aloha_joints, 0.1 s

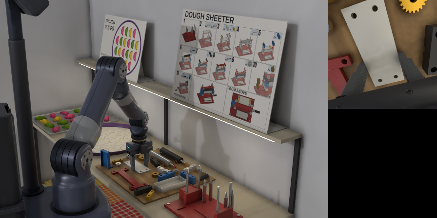R joints -42 55 80 0 45 -57, 428 334 822, 0 -1 -100, 99 17 0, 57. Torso joints 514. Base. Camera -227 -1352 1669, 40 87 -31, 91 -42 0
[-0.738, 0.953, 1.403, -0.004, 0.788, -1.003, 0.52, 0.514, 0.000, 0.000, 0.000]

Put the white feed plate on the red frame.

[-0.736, 0.928, 1.408, -0.004, 0.808, -1.005, 0.44, 0.514, 0.000, 0.000, 0.000]
